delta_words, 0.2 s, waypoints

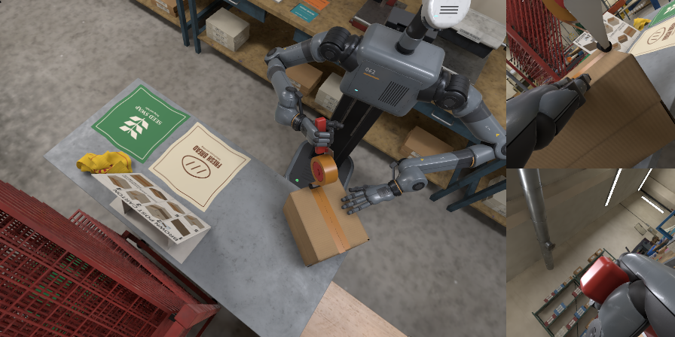R 347 841 523, 98 -12 -17, -20 -30 -93, 12, tips 18 5 123, 24 34 75, 6 34 76, -12 29 74. L 508 1131 385, -28 96 -10, 90 30 32, 29, tips 58 -103 73, 33 -143 96, 6 -154 100, -22 -145 97. Base. Camera 1299, 6 91 42, 100 -7 0

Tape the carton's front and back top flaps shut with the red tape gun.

R left 6 down 5 away 16 tipnear 2 tipright 1 close 1t500501500i500501497m500500496r500499496 L right 1 down 6 tipaway 1 tipright 1 close 3i500501502m500506506r500503503 B500500500
